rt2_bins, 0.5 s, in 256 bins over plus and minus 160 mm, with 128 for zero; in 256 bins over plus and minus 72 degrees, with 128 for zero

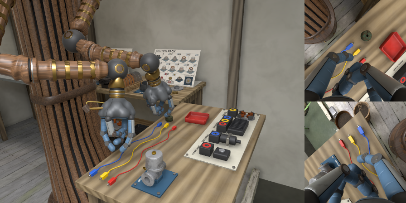R 505 -284 885, 13 -30 -95, -14 94 -31, 0, tips 0 33 117, 20 0 179, 0 -7 152, -20 0 179. L 497 63 884, -3 34 -94, -7 94 34, 0, tips 0 -33 117, 20 0 179, 0 7 151, -20 0 179. Base. Camera 1027 -839 1323, -51 79 -34, 85 53 -5

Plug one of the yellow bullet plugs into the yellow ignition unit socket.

0 122 111 122 125 134 112 255 128 128 128 128 128 128 128 127 127 128 128 128 131 116 123 128 128 127 255 128 128 128 128 128 128 128 128 128 128 128 128 128 128 128
